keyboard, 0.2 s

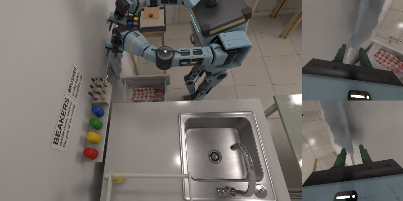R -369 838 1005, -55 83 -8, -83 -55 -1, 41. L -365 850 783, -54 84 -1, 84 54 2, 40. Base. Camera 1975, -10 89 45, 99 11 0

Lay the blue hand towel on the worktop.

R> a2 f9 w2 L> a6 f9 w5
